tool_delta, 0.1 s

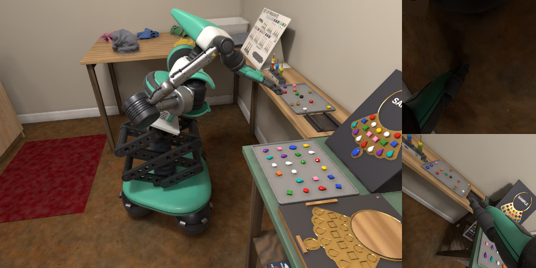R 159 414 857, -1 100 1, 99 0 13, 30, tips 55 104 74, 27 143 97, 5 153 102, -18 145 97, -40 123 85. L -112 1262 1656, -29 57 77, -60 -73 32, 30, tips 55 -104 74, 27 -144 96, 4 -152 103, -18 -145 98, -40 -123 85. Base. Camera 1334, -2 55 84, 100 4 0

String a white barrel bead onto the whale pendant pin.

R500500500500500500499t500500500i500500500m500500499r500500500l500500500 L500500500500500500499t500500500i498499499m503499499r500500500l500500500 B500500500
